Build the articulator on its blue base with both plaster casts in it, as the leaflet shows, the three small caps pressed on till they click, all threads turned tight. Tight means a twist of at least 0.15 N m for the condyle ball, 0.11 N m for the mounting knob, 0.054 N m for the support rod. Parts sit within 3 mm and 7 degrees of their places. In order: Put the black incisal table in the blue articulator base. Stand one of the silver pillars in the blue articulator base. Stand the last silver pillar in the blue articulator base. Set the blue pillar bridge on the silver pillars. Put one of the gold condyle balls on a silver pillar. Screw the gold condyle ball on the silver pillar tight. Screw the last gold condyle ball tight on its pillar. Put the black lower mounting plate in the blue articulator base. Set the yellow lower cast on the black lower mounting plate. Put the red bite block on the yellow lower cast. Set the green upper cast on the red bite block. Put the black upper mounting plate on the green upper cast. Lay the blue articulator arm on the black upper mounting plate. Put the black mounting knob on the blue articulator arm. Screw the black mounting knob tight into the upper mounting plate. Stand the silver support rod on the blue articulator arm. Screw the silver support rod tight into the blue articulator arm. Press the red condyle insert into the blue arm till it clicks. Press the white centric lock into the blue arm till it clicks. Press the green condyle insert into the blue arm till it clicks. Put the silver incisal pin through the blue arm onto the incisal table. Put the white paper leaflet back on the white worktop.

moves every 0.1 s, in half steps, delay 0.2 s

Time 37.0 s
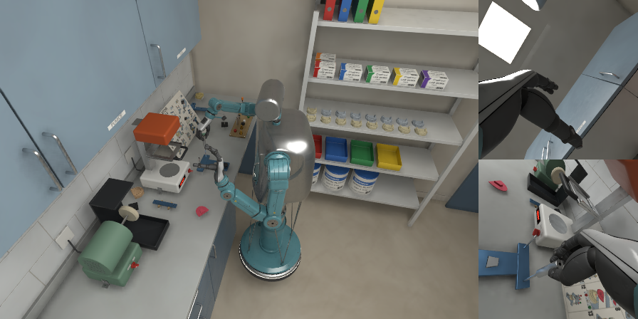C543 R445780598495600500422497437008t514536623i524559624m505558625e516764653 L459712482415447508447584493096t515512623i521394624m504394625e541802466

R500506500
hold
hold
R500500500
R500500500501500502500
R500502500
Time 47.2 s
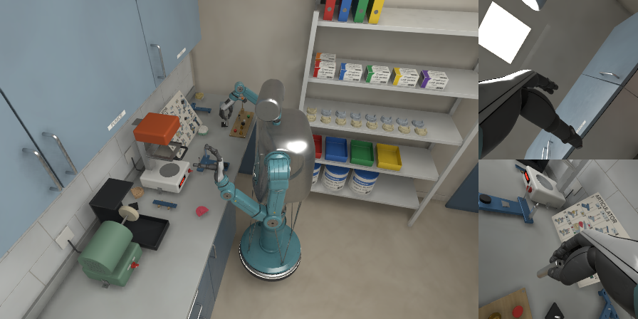C543 R476779648501600501410501456008t515536624i524559625m505559625e555769656 L459712482415447508447584493096t515512623i521394624m504394625e541802466

R448476407498470501500
R449476409499470503500t502520492m500491495
R452476412497472503500i497489496
R456478417496474501500t502519492e427464508
R454478420498476501500t502521492e413492489
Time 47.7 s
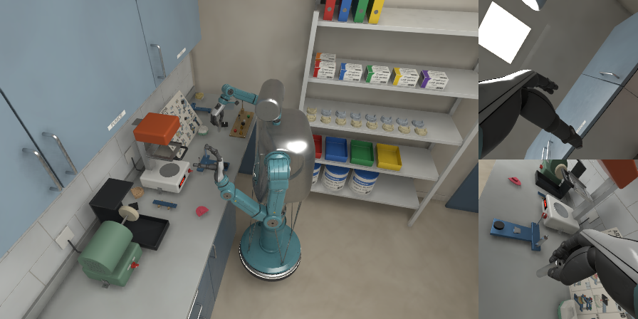C543 R463772623501600501426501433008t515536624i525558625m506560625e539755664 L459712482415447508447584493096t515512623i521394624m504394625e541802466

R451478417498474501500t502521491i497487495m500489495e396514469
R450476411499472503500t502522491
R451474408499470503500t502519493i498489496m500491496
R451474408498470501500t501515495i498490497m500493497
R451476408498472501500t502516494i498490496m500492496
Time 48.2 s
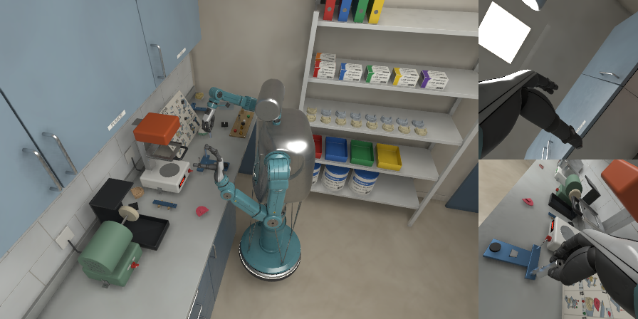C543 R451766600501600501445501417008t515536624i524559625m506560625e511757654 L459712482415447508447584493096t515512623i521394624m504394625e541802466

R451478408499472503500
R451480408499472503500t502518493i497489496m500491496
R459502421500472500500t502521492i497488496m500490496
R470538442500474500500t503524490i497486495m500489495
R482556470499480503500
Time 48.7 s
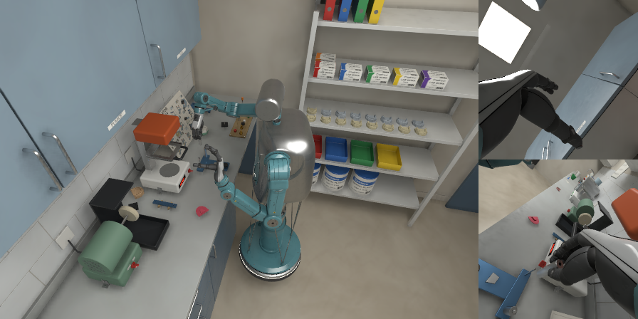C543 R439762576501600501469501405008t515536624i524559625m506560625e489755635 L459712482415447508447584493096t515512623i521394624m504394625e541802466

R495554489499488503500t502523490
R500536500500494500500t502522491i497487495
R501516502500498500500t501514495i498490497m500492497
Ri498491497m500493497
Rt501513496
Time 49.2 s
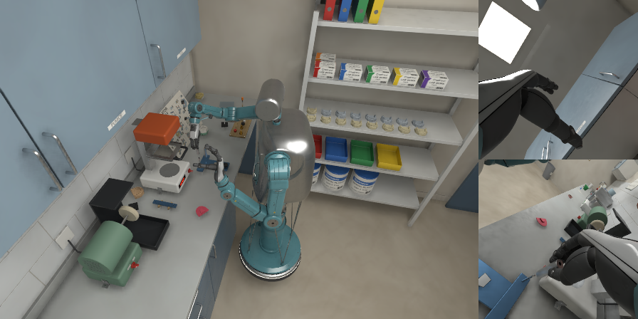C543 R437773572501600501480501402008t515536624i524559626m506560625e489759631 L459712482415447508447584493096t515512623i521394624m504394625e541802466

Rt501513496
R502506499496500501500i498492497
R504516501494500502500t502513496m499494497
R505522503492500502500
R505522503492500502500
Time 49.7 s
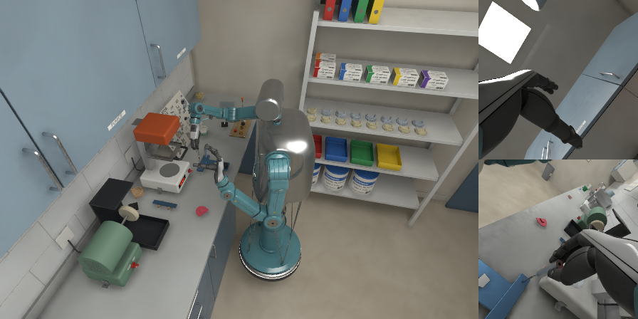C543 R437775572500600498480498402009t515535624i524558626m506560625e490761632 L459712482415447508447584493096t515512623i521394624m504394625e541802466

R503516501
hold
Rt502514495
R500500500
hold
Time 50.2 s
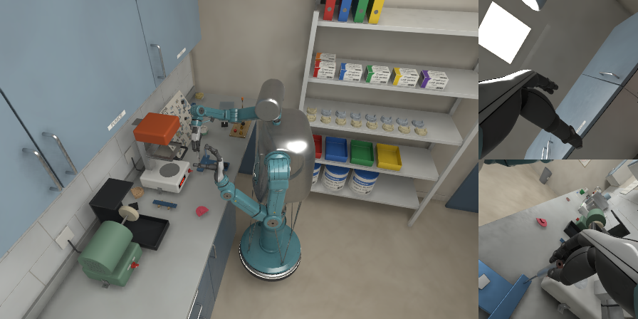C543 R438778572499600495480495402009t515535624i524558626m506560625e493763633 L459712482415447508447584493096t515512623i521394624m504394625e541802466

R499502498502500499500t501515495i498491496m500493497
R499504498505500496500
R499506498505500494500
R499508498503500497500t502516494i498490497m500492497
R499510498t502517494
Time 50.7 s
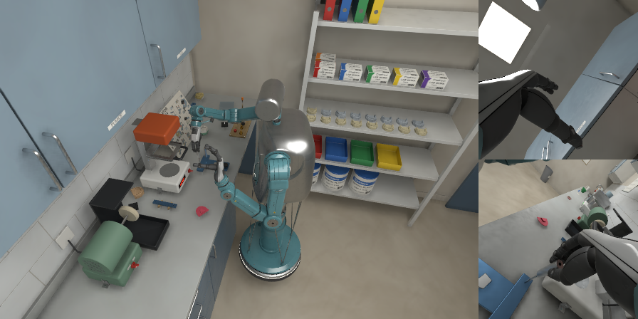C543 R438779572501600497480498402009t515535624i524558625m506560625e492763632 L459712482415447508447584493096t515512623i521394624m504394625e541802466

R500510500
R500508500m500492496
Rt502516494
hold
Rt502515495m500493497
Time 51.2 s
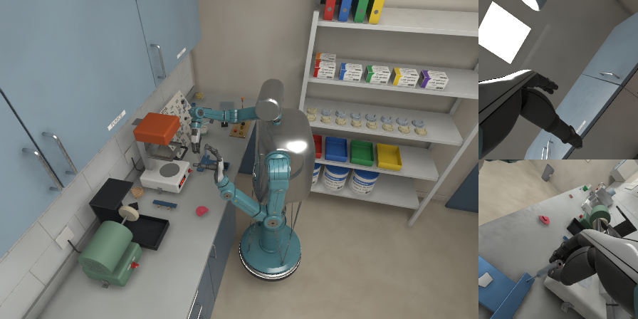C543 R438781572501600498480498402008t515535624i524558626m506560625e492764632 L459712482415447508447584493096t515512623i521394624m504394625e541802466

Ri498491496
R500498500498500501500
R501498502497500503500
R501502502
R503510501
R500522500t502516494i497490496
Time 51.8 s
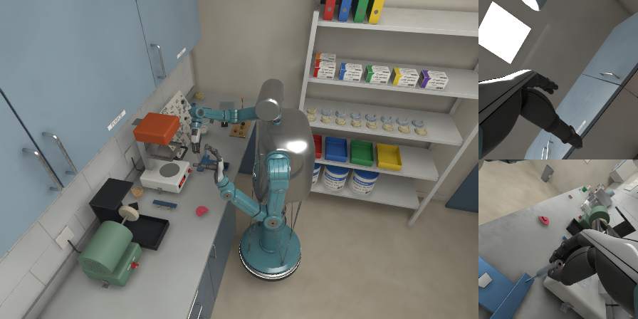C543 R438781572500600497480497402009t515535624i524558625m506560625e493764633 L459712482415447508447584493096t515512623i521394624m504394625e541802466

R500532500
R501546502t503520492i497489496m500491496
R501544502t502518494i498490497m500492497
R500546500
R500548500m500492496
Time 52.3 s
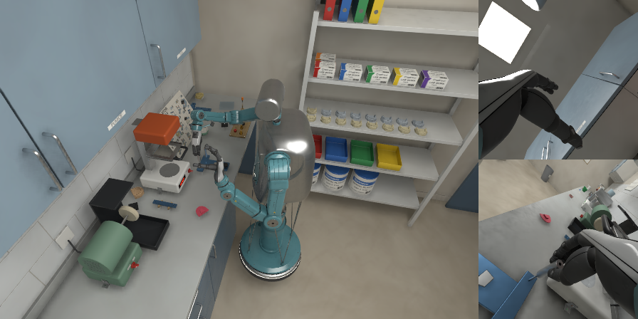C543 R438789572500600497480497402009t515535624i524558625m506559625e496768633 L459712482415447508447584493096t515512623i521394624m504394625e541802466

R500544500t502517494
R500538500t502515494i498490496m500493496
R502530499t502515495m499493497
R502522499t502514495i498491497
R500512500t502516495
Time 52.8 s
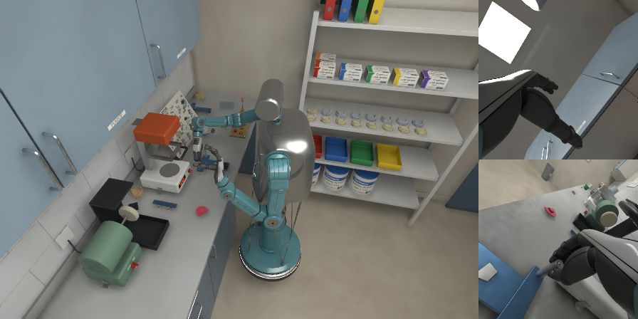C543 R438800572500600497480497402009t515535624i524558625m507560624e499772632 L459712482415447508447584493096t515512623i521394624m504394625e541802466

Rt502516494m500493497
R500502500
hold
Rt502515495
Rt501507498i499496499m500497499
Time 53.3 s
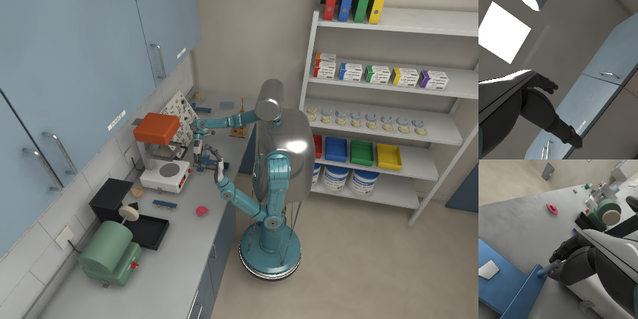C543 R438802572500600497480497402010t515534624i524559626m506560625e499772632 L459712482415447508447584493096t515512623i521394624m504394625e541802466

Rt500499500i500501500m500501500
hold
Rt500499500i500502500m500502500
Rt500498500i500502500m500502500
Rt500497500i500503500m500503500
Rt500492500i500509500m500509500
Rm500507500
hold
Ri499501500
hold
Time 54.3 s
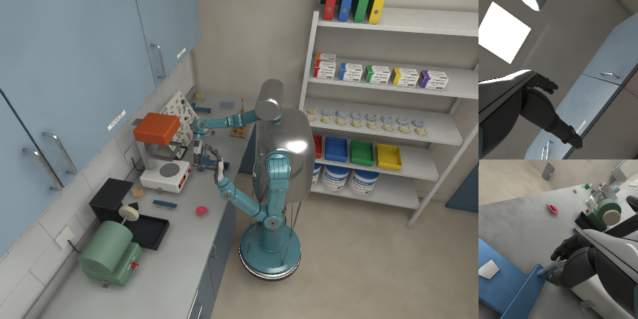C543 R438803572500600497480497402028t515526624i525569626m506569625e499772632 L459712482415447508447584493096t515512623i521394624m504394625e541802466

Rm501500501
R500486500
R500468500
R500444500500504500500
R500422500500510500500
R500408500502516499500
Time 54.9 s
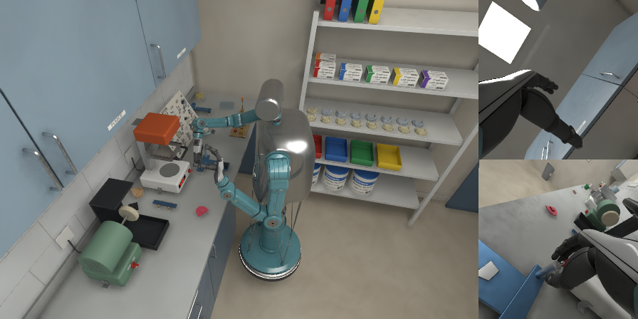C543 R438798572500600497479497402030t515525624i524569626m507570626e498770633 L459712482415447508447584493096t515512623i521394624m504394625e541802466

R498400501502522499500
R500398500502526499500
R502398499502526499500
R514406504502526499500
R536416510502526499500
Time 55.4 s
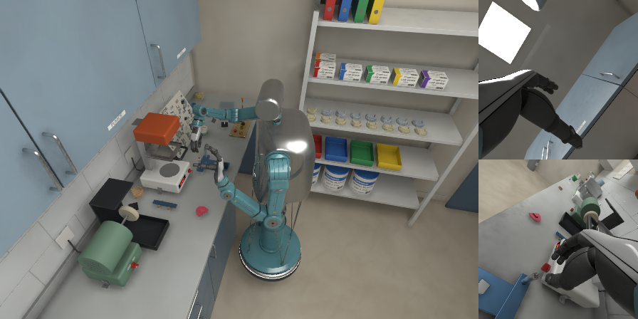C543 R438772572499600498462498408030t515525624i524569626m507570626e491760634 L459712482415447508447584493096t515512623i521394624m504394625e541802466

R562442518501526497500
R583474525499526498500
R585494526499522498500
R574500523501518497500
R546502515501512497500
